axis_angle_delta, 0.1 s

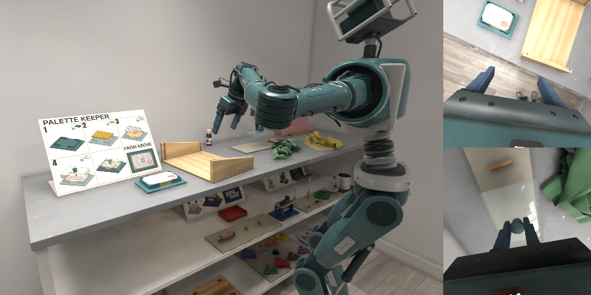R 560 -376 113, -1 -2 -100, -91 42 0, 27. L 449 257 245, 41 -9 -91, -21 -98 0, 90. Base. Camera -11 1115 447, 46 -84 -27, -88 -48 0

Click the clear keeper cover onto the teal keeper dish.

right position: -1.9 3.1 3.6; rotation: 0.33 0.94 -0.07 0.3; gripper: 0.0
left position: 0.0 0.0 0.0
base: 0.0 0.0 0.0
